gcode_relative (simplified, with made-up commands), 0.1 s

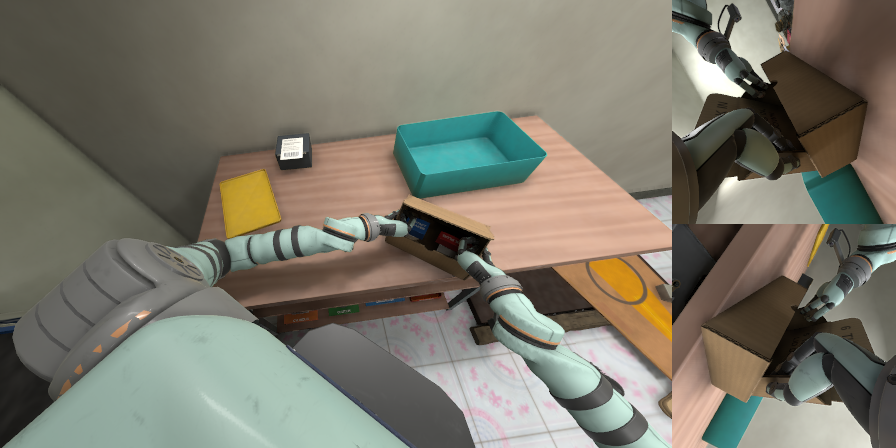R 489 -67 888, 94 -4 -34, 7 99 8, 5, tips 13 22 104, 17 36 103, 3 43 102. L 489 110 889, 94 4 -33, -7 99 -8, 0, tips 12 -25 104, 17 -35 103, 4 -40 102. Base. Head 33 50. Camera 116 43 1365, 45 35 -82, 54 -84 -6

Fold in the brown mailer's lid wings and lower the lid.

T1 G91 G1 X-2.7 Y-1.2 Z0.7 A0.0 B0.0 C0.0 S27.9
T1 M100 (thumb) -0.1 -5.7 -0.4
T1 M100 (index) 0.1 15.8 -0.1
T1 M100 (middle) 0.0 8.0 1.0
